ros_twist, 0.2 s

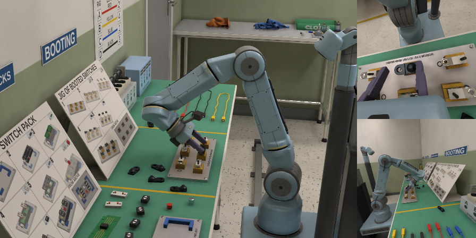R 335 37 50, -77 0 -64, 1 100 -1, 61. Base. Camera 195 1543 730, 13 -92 -36, -99 -15 2

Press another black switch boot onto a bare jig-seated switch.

twist: {linear: {x: 0.000, y: 0.000, z: 0.004}, angular: {x: 0.00, y: 0.00, z: 0.00}}
gripper: {position: 0.061}
cmd_vel: {linear: {x: 0.000, y: 0.000}, angular: {z: 0.00}}
